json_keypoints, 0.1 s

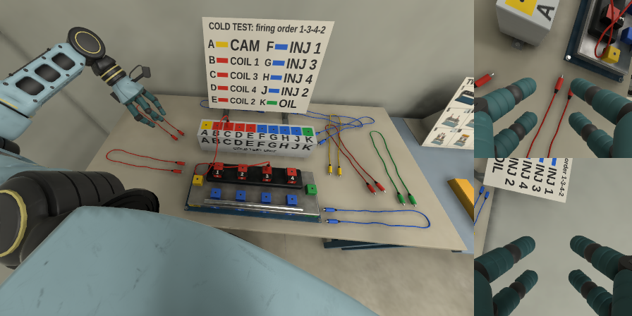R 510 -288 1238, 70 69 -21, 8 21 97, 30, tips 19 -23 131, 19 23 131, -19 23 131, -19 -23 131. L 361 440 1012, 2 -51 -86, -76 -57 31, 30, tips 19 23 131, 19 -23 131, -19 -23 131, -19 24 131. Base. Head 25 58. Camera 114 30 1391, 48 22 -85, 42 -91 0
{"right": {"points": [426.3, -370.7, 1263.2, 507.6, -293.6, 1213.6, 511.9, -282.9, 1262.6], "thumb": [18.6, -23.4, 130.9], "index": [18.6, 23.1, 131.2], "middle": [-18.6, 23.1, 131.2], "ring": [-18.6, -23.1, 131.2]}, "left": {"points": [358.4, 500.6, 1115.7, 342.5, 425.6, 1020.2, 380.2, 453.8, 1004.6], "thumb": [18.6, 23.0, 131.0], "index": [18.6, -22.8, 131.1], "middle": [-18.6, -23.2, 131.1], "ring": [-18.6, 23.6, 130.9]}, "base": [0.0, 0.0, 0.000], "head": [0.430, 1.013]}

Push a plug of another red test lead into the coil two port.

{"right": {"points": [426.2, -371.0, 1263.1, 507.7, -293.9, 1213.6, 511.9, -283.4, 1262.4], "thumb": [18.6, -23.1, 130.2], "index": [18.6, 22.7, 131.3], "middle": [-18.6, 22.7, 131.3], "ring": [-18.6, -22.7, 131.3]}, "left": {"points": [300.1, 506.7, 1080.4, 291.9, 411.1, 1004.3, 335.4, 431.0, 990.8], "thumb": [18.6, 22.7, 130.9], "index": [18.6, -23.0, 131.2], "middle": [-18.6, -23.3, 130.7], "ring": [-18.6, 23.3, 130.9]}, "base": [0.0, 0.1, 0.000]}
